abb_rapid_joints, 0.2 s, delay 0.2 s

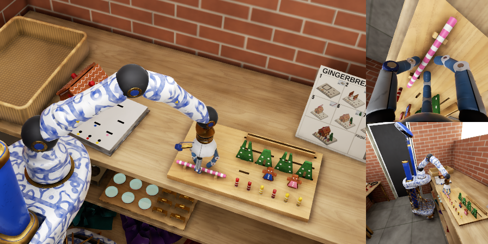R joints 61 51 9 88 -10 42 -50, 364 -426 850, 0 1 -100, 100 4 0, 34, tips 0 -25 146, 22 12 147, -22 13 147. Torso joints 576. Base. Camera -702 -736 2216, 65 24 -72, 38 -93 3
MoveAbsJ [60.7,51.1,8.8,88.1,-9.7,41.8,-50.0], vmax, fine, tool0;
g_MoveTo 34.0;
Set_thumb [0.0,-24.8,146.5];
Set_index [21.9,12.4,146.8];
Set_middle [-21.5,12.9,146.9];
Set_torso [575.8];
Set_base [0.0,0.0,0.0];

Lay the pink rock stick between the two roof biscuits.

MoveAbsJ [60.6,51.5,8.7,88.2,-9.7,41.2,-49.9], vmax, fine, tool0;
g_MoveTo 30.5;
Set_thumb [0.0,-21.8,146.5];
Set_index [18.9,11.4,146.8];
Set_middle [-18.5,10.9,146.9];
